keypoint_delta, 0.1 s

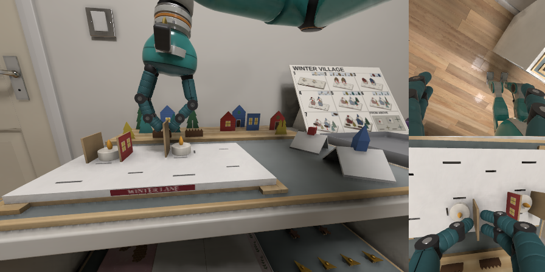R -72 40 260, -13 99 -2, -98 -13 -14, 10, tips 0 -13 145, 12 13 146, -12 13 147. L -438 -85 8, 0 100 -1, 82 0 57, 126, tips 0 75 145, 12 -74 147, -12 -74 147. Base. Head -34 14. Camera 126, 0 25 97, 100 0 0

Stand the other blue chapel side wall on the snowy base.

R500489500504501501496499499t500499500i500501500m500501500 B500500500
